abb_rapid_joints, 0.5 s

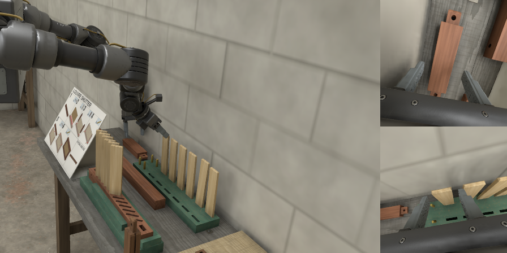R joints 80 -9 -114 73 -45 -44 -30, 620 99 227, 68 18 -71, 25 -97 0, 56. L joints 74 35 -125 52 -39 22 -137, 583 418 87, 4 -17 -98, -97 -23 1, 72. Torso joints 918. Base. Camera 214 -1238 790, 34 87 -35, 94 -33 10
T_ROB_R: MoveAbsJ [80.1,-9.1,-114.4,73.3,-45.3,-43.8,-29.6], vmax, fine, tool0;
T_ROB_R: g_MoveTo 55.7;
T_ROB_L: MoveAbsJ [74.2,34.7,-125.3,52.0,-39.1,21.7,-137.1], vmax, fine, tool0;
T_ROB_L: g_MoveTo 72.0;
Set_torso [917.6];
Set_base [0.0,0.0,0.0];

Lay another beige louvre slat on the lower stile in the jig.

T_ROB_R: MoveAbsJ [79.0,-10.6,-114.3,69.6,-44.9,-43.1,-30.2], vmax, fine, tool0;
T_ROB_L: MoveAbsJ [74.1,34.6,-125.3,51.7,-39.1,21.9,-137.2], vmax, fine, tool0;
